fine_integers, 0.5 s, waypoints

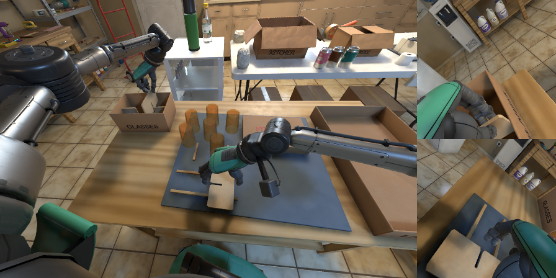R 345 81 50, 0 0 -100, -20 98 0, 84, tips 14 -3 124, 24 96 125, 7 97 125, -10 40 66, -22 39 59. L 612 477 137, 2 2 -100, 28 -96 -1, 2, tips 15 -39 125, 24 -56 126, 6 -56 126, -10 -41 60, -21 -40 55. Base. Head 20 40. Camera 151 29 473, 60 26 -75, 34 -94 -6
34542,8104,5032,3173,-31215,7,8422,1449,-284,12411,2359,9611,12515,667,9665,12538,-974,4008,6617,-2170,3940,5919,61194,47683,13668,-30905,-4492,-388,151,1461,-3911,12501,2363,-5566,12599,622,-5558,12570,-952,-4117,6004,-2123,-4022,5465,0,0,0,3476,6983

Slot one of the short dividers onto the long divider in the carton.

34547,8105,5030,3173,-31214,6,8376,1454,-279,12414,2355,9630,12512,665,9651,12464,-979,4011,6570,-2154,3941,5925,61154,47674,12335,-30902,-4496,-393,0,1507,-4524,12314,2297,-5256,12499,593,-5331,12499,-959,-4130,5974,-2093,-4023,5468,-2,2,-4,3474,6981
